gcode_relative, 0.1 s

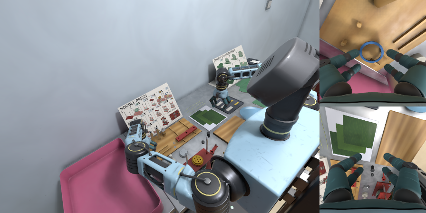R 442 -298 176, 0 0 -100, -98 -22 0, 46, tips 18 -31 131, 19 31 131, -19 31 131, -19 -31 131. L 560 221 37, -17 0 -99, -68 -72 12, 52, tips 19 34 117, 19 -34 117, -19 -34 117, -19 34 117. Base. Camera -33 374 832, 71 -36 -61, -56 -81 -17

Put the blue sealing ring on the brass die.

T1 G91 G1 X0.0 Y0.0 Z0.0 A0.0 B0.0 C0.0 S46.6
T2 G91 G1 X0.0 Y0.0 Z-7.9 A0.0 B0.0 C0.0 S52.6
